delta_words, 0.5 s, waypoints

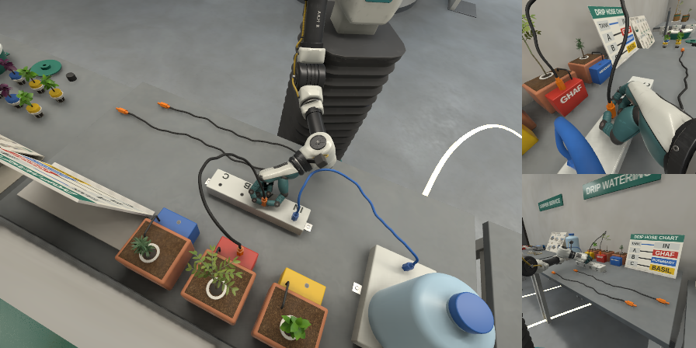R 64 634 310, -22 68 -70, -98 -14 17, 0, tips 22 38 103, 19 61 108, 7 45 63, -10 43 56, -22 41 51. Base. Camera 681, 7 83 55, 100 -9 0

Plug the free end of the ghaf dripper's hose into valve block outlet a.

R right 3 down 13 away 3 tipaway 1 tipleft 3 close 1t499524484i506472479m500500500r500500500l500500500 B500500500
